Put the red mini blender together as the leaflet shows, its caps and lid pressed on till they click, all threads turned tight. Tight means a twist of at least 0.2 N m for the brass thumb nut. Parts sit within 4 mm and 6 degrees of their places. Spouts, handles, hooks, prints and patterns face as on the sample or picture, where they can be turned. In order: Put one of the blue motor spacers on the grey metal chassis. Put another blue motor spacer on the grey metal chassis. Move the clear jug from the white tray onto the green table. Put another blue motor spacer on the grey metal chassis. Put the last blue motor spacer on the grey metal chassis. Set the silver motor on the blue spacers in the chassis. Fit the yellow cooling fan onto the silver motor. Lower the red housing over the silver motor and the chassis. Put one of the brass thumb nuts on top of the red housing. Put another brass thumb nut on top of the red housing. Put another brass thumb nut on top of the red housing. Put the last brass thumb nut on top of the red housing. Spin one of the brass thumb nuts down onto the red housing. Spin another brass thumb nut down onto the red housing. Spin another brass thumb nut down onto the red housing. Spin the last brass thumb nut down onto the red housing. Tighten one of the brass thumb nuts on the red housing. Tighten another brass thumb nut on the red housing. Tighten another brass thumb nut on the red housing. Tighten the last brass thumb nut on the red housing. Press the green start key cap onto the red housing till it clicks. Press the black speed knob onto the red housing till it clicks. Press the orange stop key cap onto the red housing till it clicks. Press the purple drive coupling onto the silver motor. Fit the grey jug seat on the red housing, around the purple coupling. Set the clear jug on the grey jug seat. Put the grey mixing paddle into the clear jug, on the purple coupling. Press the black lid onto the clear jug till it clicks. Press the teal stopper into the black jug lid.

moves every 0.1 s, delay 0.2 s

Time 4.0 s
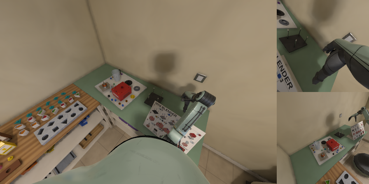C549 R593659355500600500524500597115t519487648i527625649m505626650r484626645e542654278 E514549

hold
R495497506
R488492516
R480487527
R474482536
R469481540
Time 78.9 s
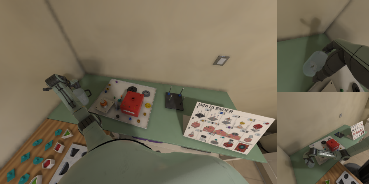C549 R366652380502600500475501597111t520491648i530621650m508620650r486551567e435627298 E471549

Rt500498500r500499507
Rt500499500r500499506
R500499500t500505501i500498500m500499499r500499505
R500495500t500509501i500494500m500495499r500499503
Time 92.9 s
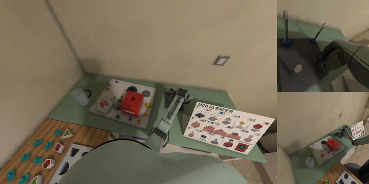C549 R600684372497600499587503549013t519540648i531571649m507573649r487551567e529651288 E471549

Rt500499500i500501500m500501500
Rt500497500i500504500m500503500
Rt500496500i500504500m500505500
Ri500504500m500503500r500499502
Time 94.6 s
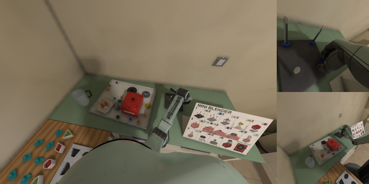C549 R600684372497600499587503549026t519534649i531578649m508579650r487548579e529651288 E471549

R500476500e501479501
R500479500e500479500
R500480500e500479500
R500480500e500480500
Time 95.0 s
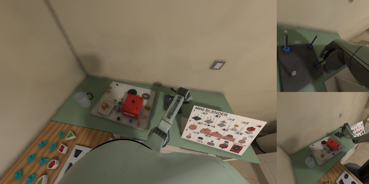C549 R601682373497600499587503549026t519534649i531578649m508579650r487548579e529651288 E471549

R500481500e500481500
R500480500e500481500
R500481500e500481500
R500481500e500481500
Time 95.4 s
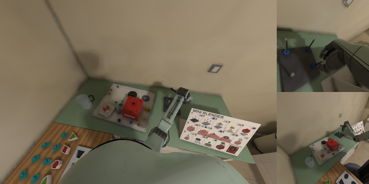C549 R601683373497600499587503549026t519534649i531578649m508579650r487548579e529651288 E471549

R499482500e500481500
R499480500e500480500
R500480500e500480500
R500481499e500480500
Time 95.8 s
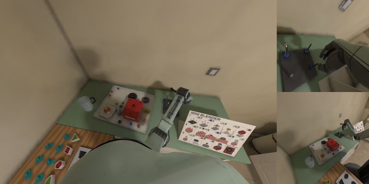C549 R600683373497600499587503549026t519534649i531578649m508579650r487548579e529651288 E471549

R500480499e500480500
R500480500e500480500
R500484500e499481499
R500491500e499485499
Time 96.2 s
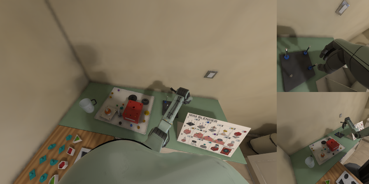C549 R600683372497600499587503549026t519534649i531578649m508579650r487548579e529651288 E471549

hold
hold
hold
hold
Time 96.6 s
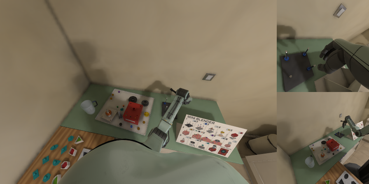C549 R601685373497600499587503549026t519534649i531578649m508579650r487548579e529651288 E471549

R497499500
R486501502501504500500
R473504503501508500500
R460508501502510500500
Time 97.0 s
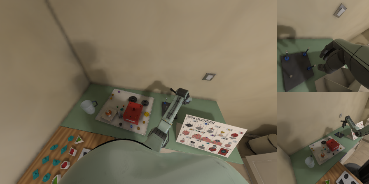C549 R599685373497600499588503548026t519534649i531578649m508579650r487548579e529651288 E471549

R450510497503512500500
R447512491503513501500
R448512486502512501500
R450511481501510500500
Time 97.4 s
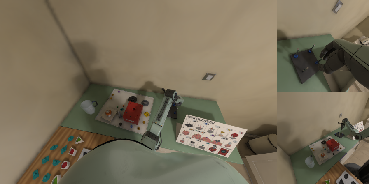C549 R581688372497600504594501533026t519534649i531578649m508579650r487548579e519656284 E471549

R451509477501509500500
R453507472501506501500
R455504468500504501500
R458501464
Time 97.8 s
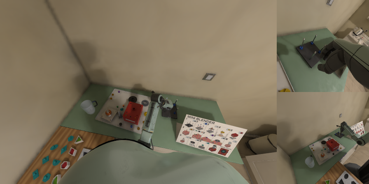C549 R559693364499600507598500518026t519534649i531578649m508579650r487548579e506663274 E471549

R460500462
R460500461
R460500461
R460500462
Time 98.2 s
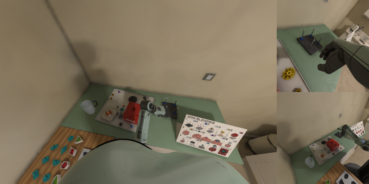C549 R541693348499600508599500515026t519534649i531578649m508579650r487548579e498667258 E471549

R460500462499500501500
R458502464
R456505470499501501500
R454511483500503501500
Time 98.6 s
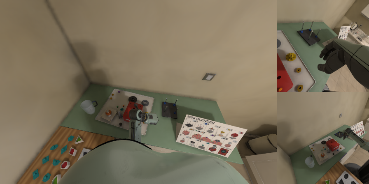C549 R523693331499600508599500515026t519534649i531578649m508579650r487548579e495669240 E471549

R453517497500504501500
R453523510500504501500
R455526520500505502500
R457528524500506502500
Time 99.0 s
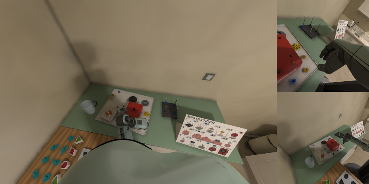C549 R503699325500600509599499510026t519534649i531578649m508579650r487548579e497668233 E471549

R460529523500505501500
R471531517500504501500
R483533510
R492531504
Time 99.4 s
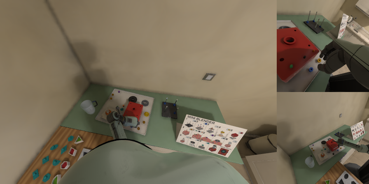C549 R486711334501599510600499502026t519534649i531578649m508579650r487548580e493669246 E471549

R497526501501500501500
R500516500
R500506500
hold
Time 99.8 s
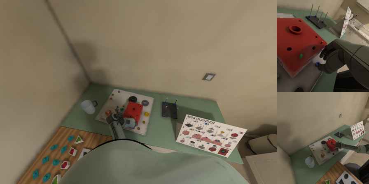C549 R482724336500599510600500501026t519534649i531578649m508579650r487548580e491668249 E471549

hold
R501507500
R501514500
R501516500
